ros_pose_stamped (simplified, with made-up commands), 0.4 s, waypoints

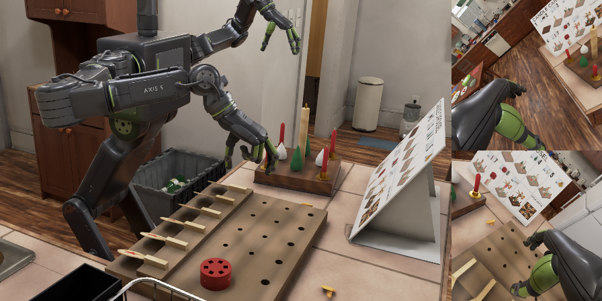R 491 -313 158, -1 2 -100, 98 21 0, 76, tips 15 1 125, 24 93 125, 6 92 125, -10 40 67, -22 39 60. L 340 339 321, 0 0 -100, -100 0 0, 96, tips 15 12 123, 21 -106 124, 4 -106 125, -13 -107 122, -28 -104 102. Base. Camera 813 -1186 563, -37 85 -37, 91 41 3
right_pose: {position: {x: 0.4912, y: -0.3132, z: 0.1578}, orientation: {x: -0.627, y: -0.779, z: -0.006, w: 0.011}}
right_gripper: {position: 0.0760}
right_thumb: {thumb_x: 0.0150, thumb_y: 0.0015, thumb_z: 0.1245}
right_index: {index_x: 0.0241, index_y: 0.0925, index_z: 0.1255}
right_middle: {middle_x: 0.0060, middle_y: 0.0924, middle_z: 0.1250}
right_ring: {ring_x: -0.0103, ring_y: 0.0398, ring_z: 0.0666}
right_little: {little_x: -0.0216, little_y: 0.0386, little_z: 0.0598}
left_pose: {position: {x: 0.3401, y: 0.3392, z: 0.3210}, orientation: {x: 0.708, y: -0.707, z: -0.001, w: 0.001}}
left_gripper: {position: 0.0960}
left_thumb: {thumb_x: 0.0150, thumb_y: 0.0120, thumb_z: 0.1231}
left_index: {index_x: 0.0211, index_y: -0.1057, index_z: 0.1242}
left_middle: {middle_x: 0.0040, middle_y: -0.1062, middle_z: 0.1253}
left_ring: {ring_x: -0.0125, ring_y: -0.1069, ring_z: 0.1215}
left_little: {little_x: -0.0281, little_y: -0.1044, little_z: 0.1022}
base: {forward: 0.0000, left: 0.0000, turn_left: 0.000}

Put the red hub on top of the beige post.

right_pose: {position: {x: 0.5165, y: -0.4636, z: 0.1388}, orientation: {x: -0.628, y: -0.778, z: -0.004, w: 0.005}}
right_gripper: {position: 0.0750}
right_thumb: {thumb_x: 0.0150, thumb_y: 0.0012, thumb_z: 0.1243}
right_index: {index_x: 0.0241, index_y: 0.0927, index_z: 0.1255}
right_middle: {middle_x: 0.0060, middle_y: 0.0917, middle_z: 0.1252}
right_ring: {ring_x: -0.0103, ring_y: 0.0398, ring_z: 0.0665}
right_little: {little_x: -0.0214, little_y: 0.0386, little_z: 0.0599}
left_pose: {position: {x: 0.3402, y: 0.3389, z: 0.3210}, orientation: {x: 0.708, y: -0.707, z: -0.001, w: 0.001}}
